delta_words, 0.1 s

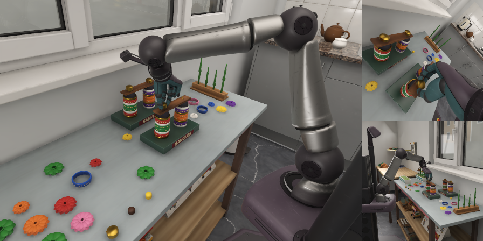R -32 375 701, -1 100 0, 36 1 93, 20, tips 13 29 124, 24 63 125, 6 63 124, -10 43 56, -22 42 51. Base. Camera 536, 4 53 85, 100 -8 0

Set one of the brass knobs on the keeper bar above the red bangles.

R left 1 up 1 cw 25 tipright 1 close 15t506519494i499493498m500495498r500500500l501499500 B500500500
